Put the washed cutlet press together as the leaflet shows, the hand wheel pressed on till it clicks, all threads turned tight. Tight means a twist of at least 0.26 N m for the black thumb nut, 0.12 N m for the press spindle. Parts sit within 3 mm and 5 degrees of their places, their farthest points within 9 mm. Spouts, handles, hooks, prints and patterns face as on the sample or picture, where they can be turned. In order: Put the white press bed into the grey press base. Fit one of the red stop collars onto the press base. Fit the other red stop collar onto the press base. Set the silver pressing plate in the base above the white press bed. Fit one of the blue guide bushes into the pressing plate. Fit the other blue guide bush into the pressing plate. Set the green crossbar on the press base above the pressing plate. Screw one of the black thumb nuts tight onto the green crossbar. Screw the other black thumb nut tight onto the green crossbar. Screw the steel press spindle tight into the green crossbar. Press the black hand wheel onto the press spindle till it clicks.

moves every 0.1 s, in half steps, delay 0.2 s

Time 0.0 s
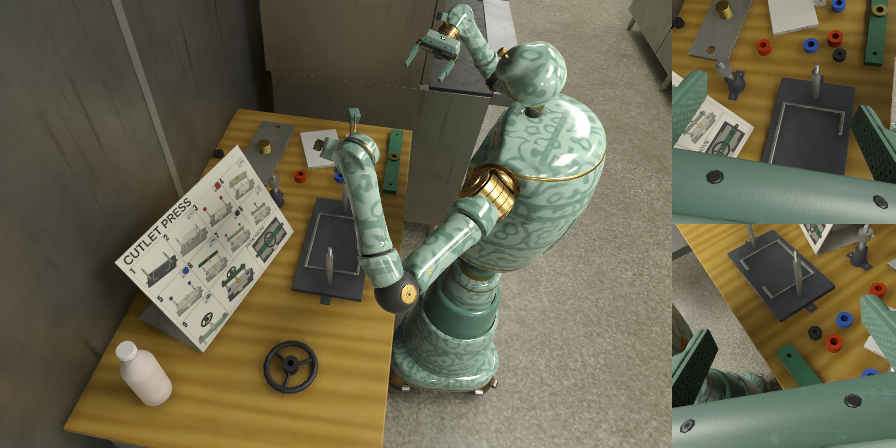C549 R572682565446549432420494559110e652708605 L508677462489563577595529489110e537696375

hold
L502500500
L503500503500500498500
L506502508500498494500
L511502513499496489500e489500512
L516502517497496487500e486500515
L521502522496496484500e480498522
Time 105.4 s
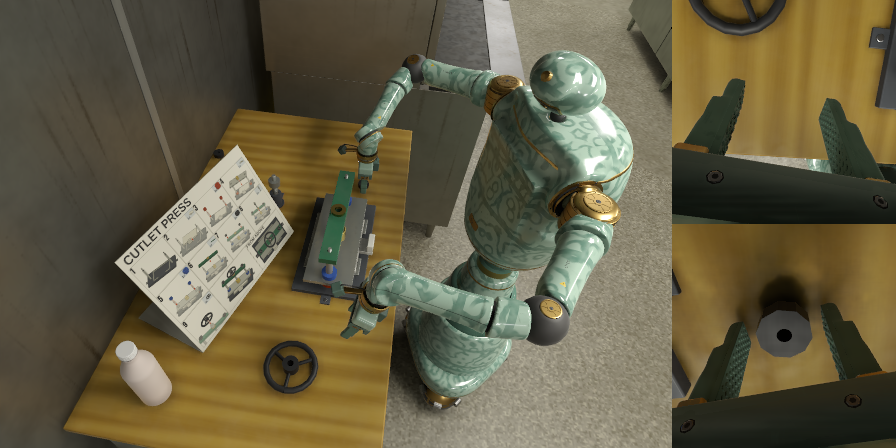C549 R533776536500600501508499600055e572692588 L514736379467594511528499596058e602684353

R502498500500500500462
hold
R500488500
R500472500
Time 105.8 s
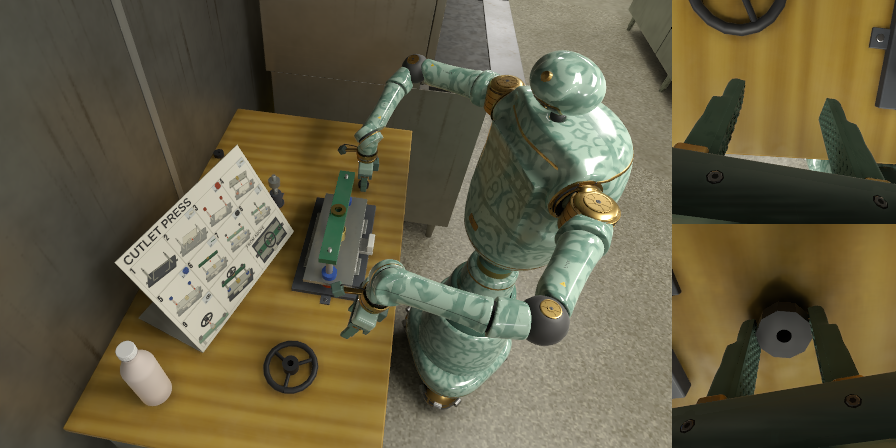C549 R533776536500600501508499600037e572692588 L514736379467594511528499596058e602684353

R499448496500490500500
R496424491500470500500
R491414485500446500500
R488414481500424500500
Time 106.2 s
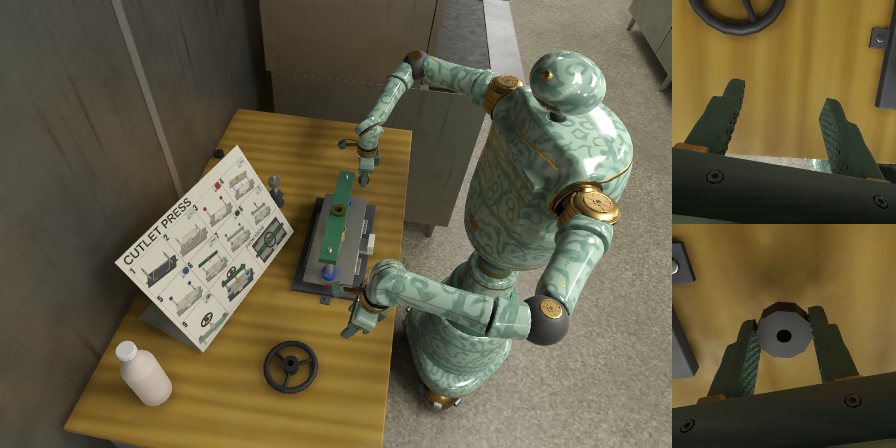C549 R532768535500600501502499600037e573689589 L514736379467594511528499596058e602684353

R486414476500412498500e489444487
R486416476500408498500e488444482
R483420477500408500500e491448479
R484422475500408500500
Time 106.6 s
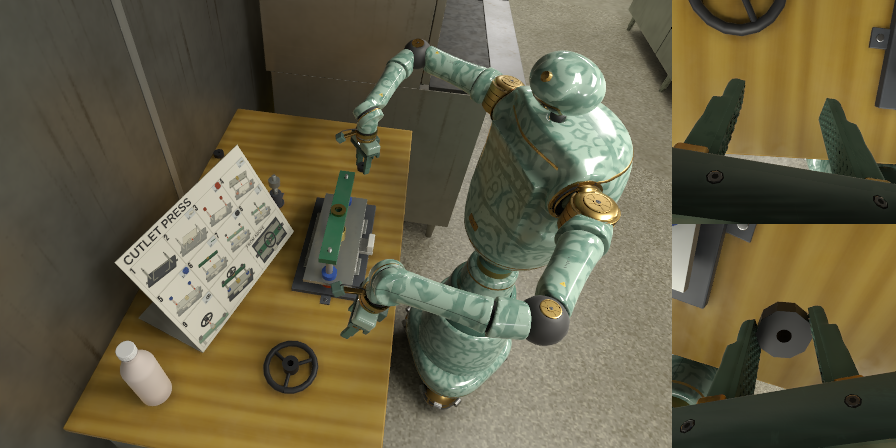C549 R529750531500600501448499585037e571678588 L514736379467594511528499596058e602684353

R484424473500406500500
R482428473500406500500
R480436472500406500500
R479442470500406500500
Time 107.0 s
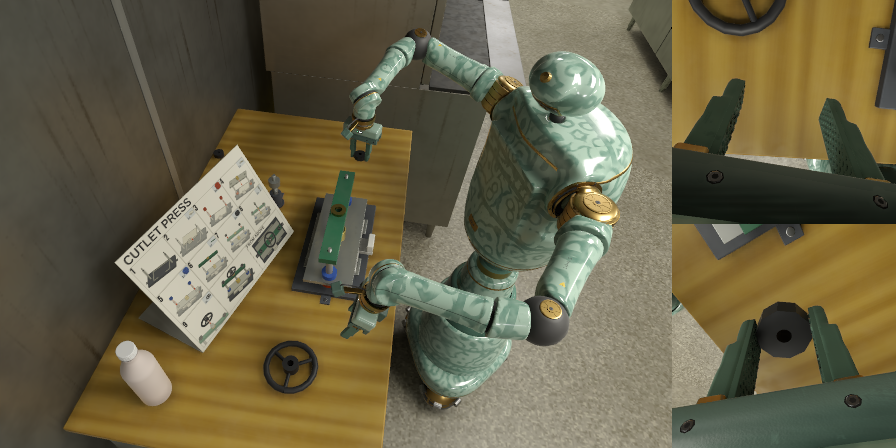C549 R526733525500600501406500533037e569668583 L514736379467594511528499596058e602684353

R479450468500408500500
R478462465500406502500
R478478465500406502500
R476492465500408500500
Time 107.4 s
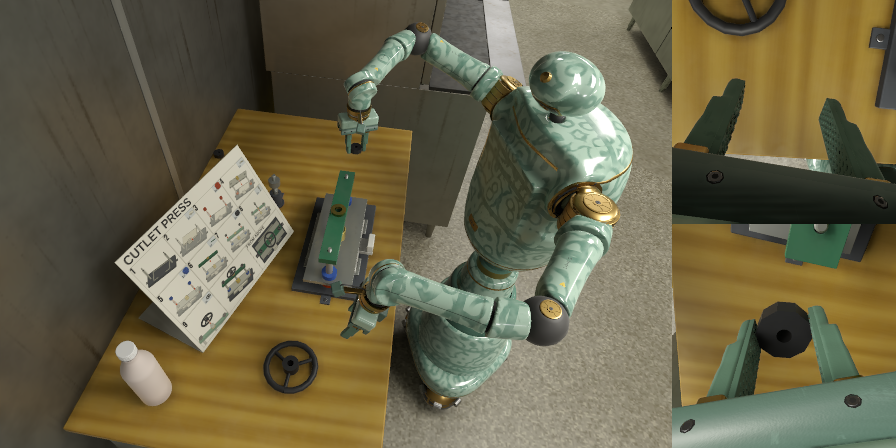C549 R521721519500600501406501466037e566660576 L514736379467594511528499596058e602684353

R476504465500408500500
R476514465500406500500
R477520467500408502500
R479526468500414502500
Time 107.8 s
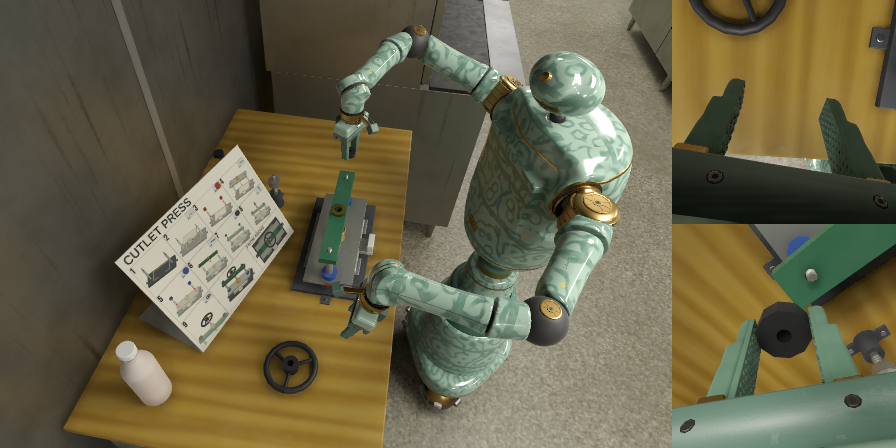C549 R516720511500600501449501414037e562658567 L514736379467594510528499596058e602684353

R480526472500426502500
R485522478500444500500
R491512485500464500500
R499504496500484500500
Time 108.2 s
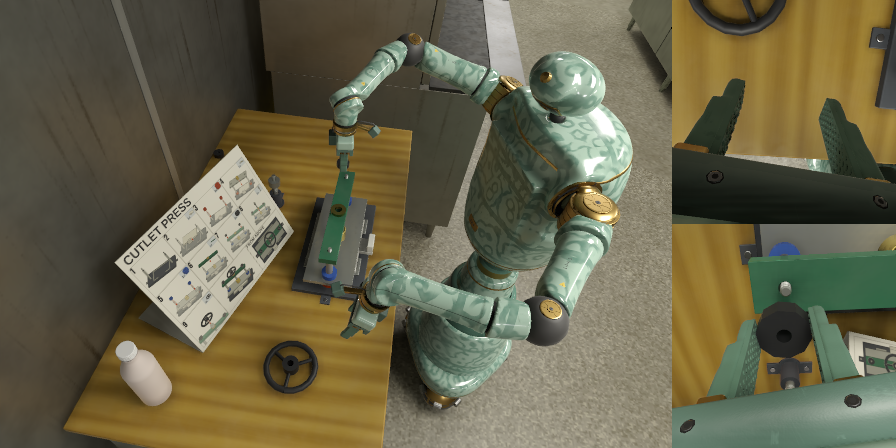C549 R512725505500600501501501400037e559660559 L514736379467594510528499596058e602684353

R502500500
hold
hold
R508506502
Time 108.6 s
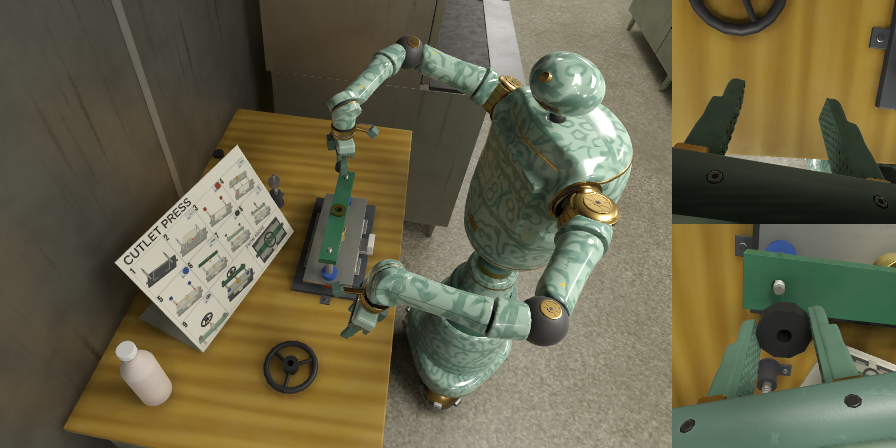C549 R511727503500600501517501401037e558661557 L514736379467594511528499596058e602684353

R518512503
R522514504
R520514503
R514512502
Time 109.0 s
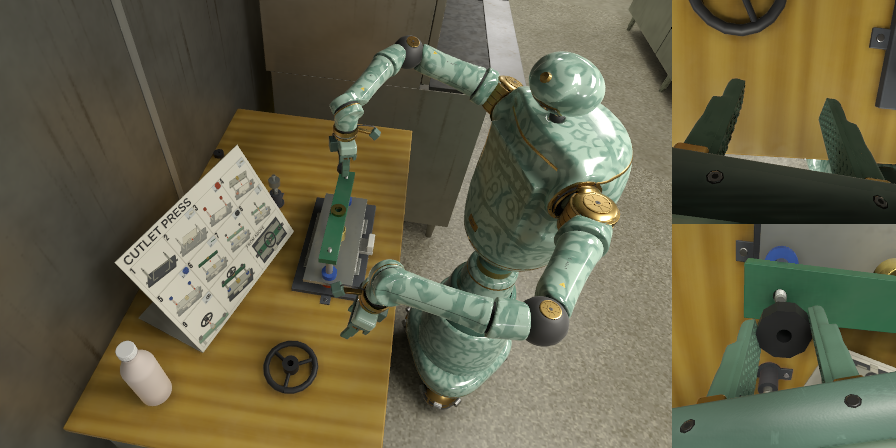C549 R512729504500600501517501401037e558662558 L514736379467594511528499596058e602684353

R506510501
R500510500
R500510500
R502510500
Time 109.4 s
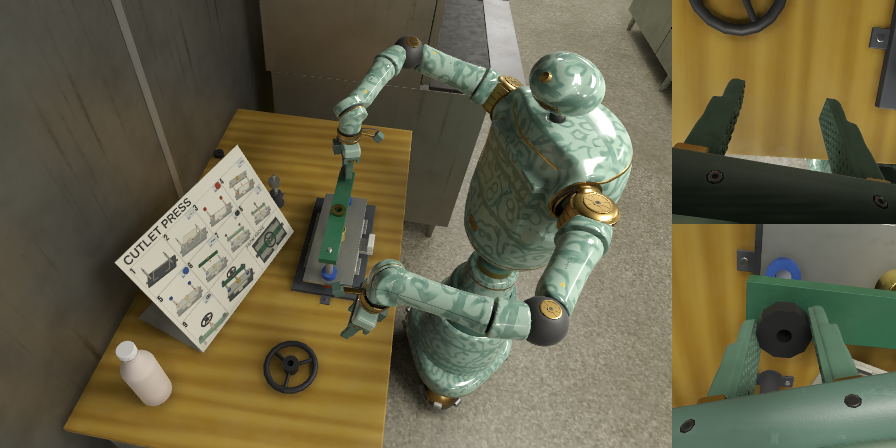C549 R515732504500600501517501401037e558663560 L514736379467594511528499596058e602684353

R502512500
R500512500
R500508500
hold
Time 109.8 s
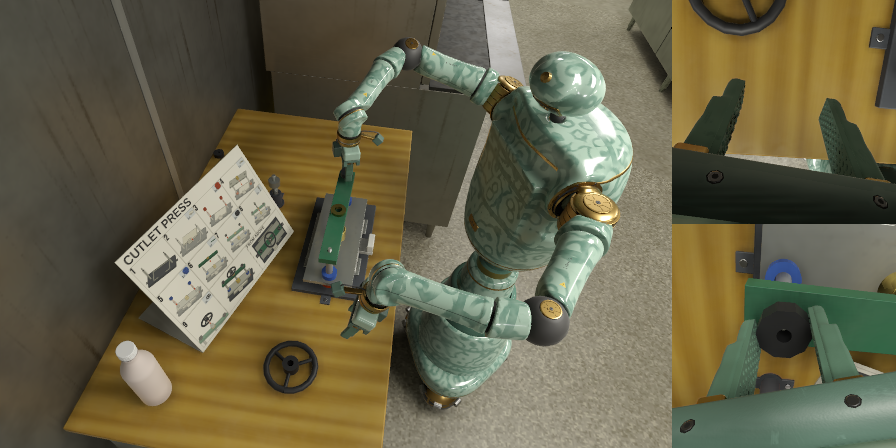C549 R515734504500600501517501401037e558664560 L514736379467594511528499596058e602684353

hold
hold
R500506500498532500500
R500504500498568500500
R500504500500592500500
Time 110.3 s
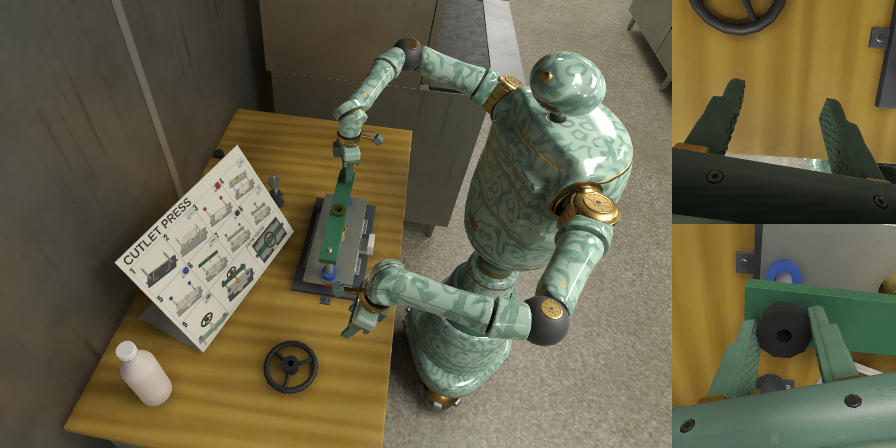C549 R515734504500600501517501401037e558664560 L514736379467594511528499596058e602684353

R500504500500604500500
R500504500498610500500
R500504500498612500500
R500504500500610500500
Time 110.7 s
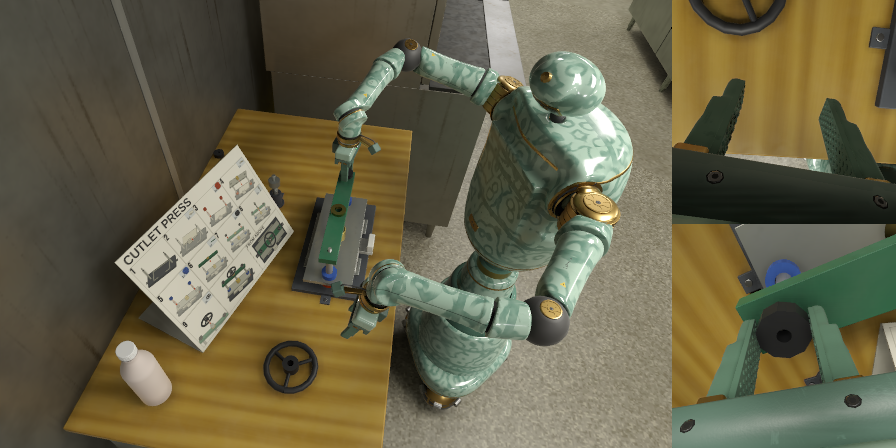C549 R515734504500600501457501410037e558665561 L514736379467594511528499596058e602685353

R500504500500610500500
R500504500498610500500
R500504500498610500500
R500504500500612500500
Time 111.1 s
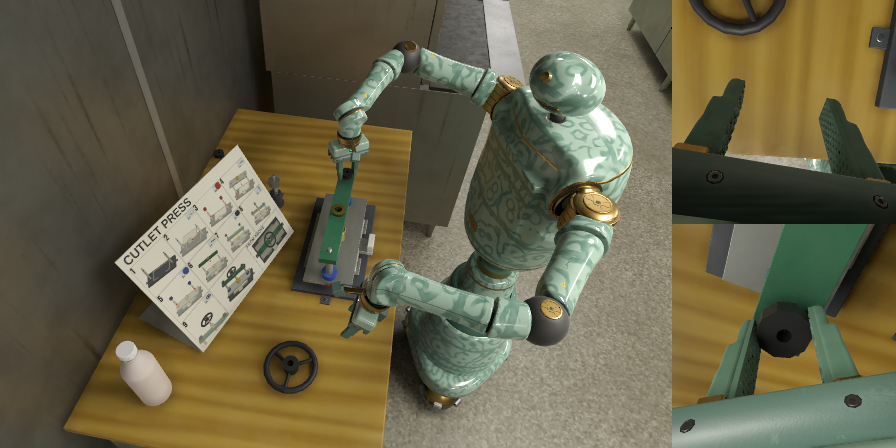C549 R515734504500600501405500469037e557667561 L514736379467594511528499596058e602684353

R500504500500612500500
R500504500498612500500
R500504500500610500500
R502504500500612500500
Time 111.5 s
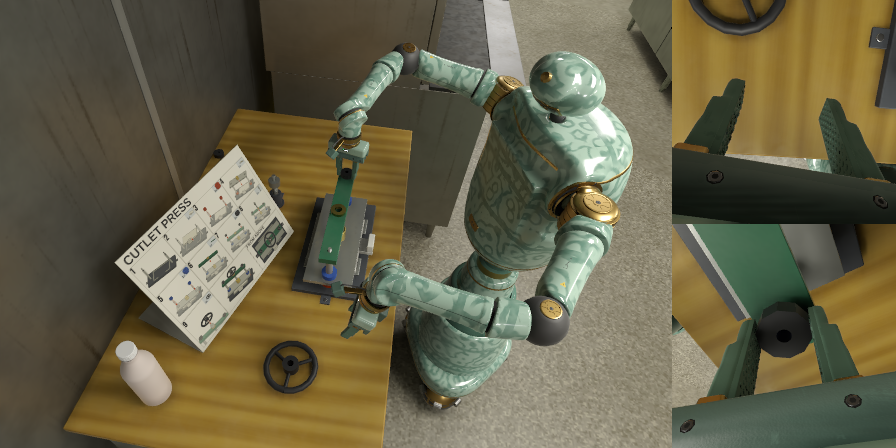C549 R515734504500600501412499547037e557669562 L514736379467594511528499596058e602684353

R502504500498612500500
R502504500500612500500
R502504500500610500500
R500504500498610500500
